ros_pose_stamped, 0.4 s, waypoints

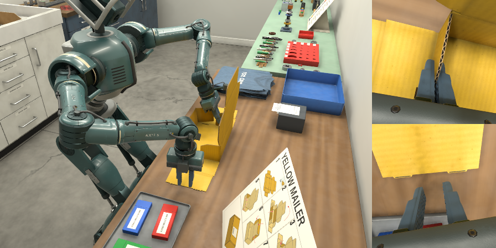R 482 -292 41, 0 -1 -100, 99 15 -1, 26. L 490 129 36, 45 1 -90, 3 -100 0, 2. Base. Camera 737 -983 746, -29 79 -54, 94 34 0
right_pose: {position: {x: 0.4821, y: -0.2916, z: 0.0411}, orientation: {x: 0.654, y: 0.757, z: -0.006, w: 0.003}}
right_gripper: {position: 0.0259}
left_pose: {position: {x: 0.4895, y: 0.1287, z: 0.0360}, orientation: {x: -0.973, y: -0.014, z: -0.229, w: 0.002}}
left_gripper: {position: 0.0020}
base: {forward: 0.0000, left: 0.0000, turn_left: 0.000}

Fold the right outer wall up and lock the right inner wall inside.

right_pose: {position: {x: 0.4833, y: -0.2937, z: 0.0078}, orientation: {x: 0.651, y: 0.759, z: -0.005, w: 0.003}}
left_pose: {position: {x: 0.4889, y: 0.1294, z: 0.0284}, orientation: {x: -0.976, y: -0.013, z: -0.217, w: 0.000}}
left_gripper: {position: 0.0000}
